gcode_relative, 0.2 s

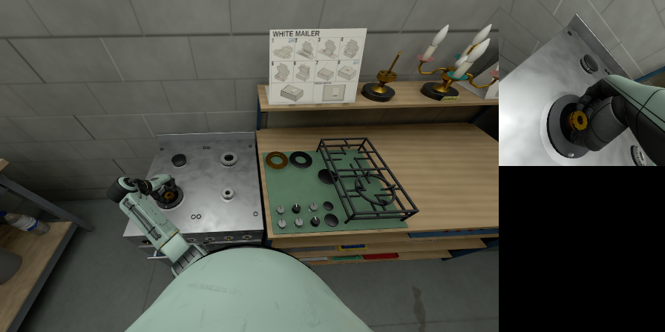R 551 375 906, -3 -18 -98, 99 -14 0, 39, tips 18 27 148, 31 85 150, 8 84 149, -13 52 68. Base. Head -1 50. Camera 107 -1 1641, 64 -1 -77, -2 -100 0

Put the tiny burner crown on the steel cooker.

G91 G1 X0.0 Y-0.9 Z2.5 A0.0 B0.0 C0.0 S38.6
M100 (thumb) 0.0 -1.5 -0.7
M100 (index) 0.2 1.4 0.1
M100 (middle) 0.0 1.0 -0.3
